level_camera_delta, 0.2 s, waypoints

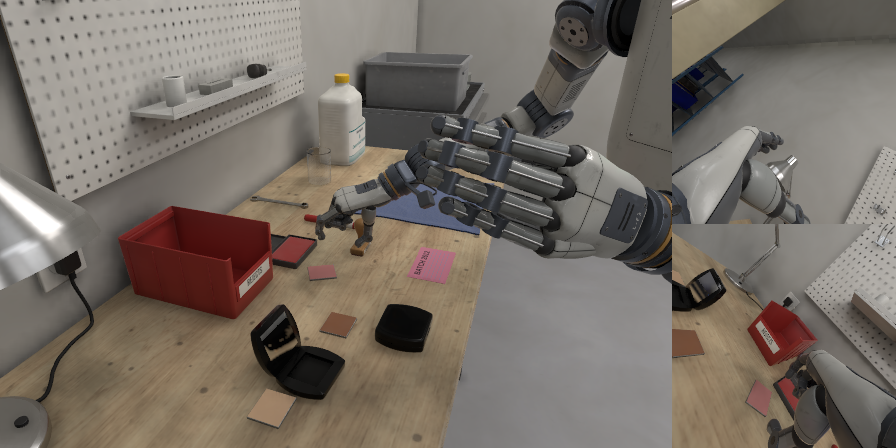R -2 455 824, -34 94 6, -93 -32 -17, 40, tips 15 9 116, 15 85 118, 6 43 74, -10 40 66, -22 39 59. L 95 117 356, -85 -13 51, 42 42 80, 96, tips 15 12 123, 21 -106 124, 4 -106 125, -13 -107 122, -28 -104 102. Camera 528, -1 45 89, 100 2 0

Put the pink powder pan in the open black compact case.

R472532501494501472501t499501500i500500500m500500499r500500500l500500500 L500500500
